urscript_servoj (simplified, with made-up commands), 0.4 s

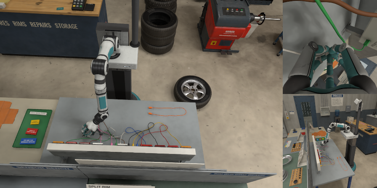R joints 3 67 99 63 -42 20, 650 -176 917, 45 -62 -65, -18 -77 62, 7, tips 0 -17 143, 8 -5 140, 5 6 139, -6 8 140, -16 2 143. Torso joints 895. Base. Camera 1194 247 2393, -55 1 -84, -4 100 4
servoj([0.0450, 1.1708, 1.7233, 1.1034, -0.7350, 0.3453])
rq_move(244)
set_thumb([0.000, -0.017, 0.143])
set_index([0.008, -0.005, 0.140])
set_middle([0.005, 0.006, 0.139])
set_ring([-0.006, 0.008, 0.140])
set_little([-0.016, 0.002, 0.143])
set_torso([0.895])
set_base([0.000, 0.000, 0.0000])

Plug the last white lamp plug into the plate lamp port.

servoj([0.0462, 1.1620, 1.7272, 1.1098, -0.7333, 0.3371])
rq_move(255)
set_thumb([0.000, -0.003, 0.136])
set_index([-0.002, 0.001, 0.132])
set_middle([-0.002, -0.003, 0.132])
set_ring([0.002, -0.002, 0.133])
set_little([0.006, 0.001, 0.131])
set_base([0.000, 0.000, -0.0001])
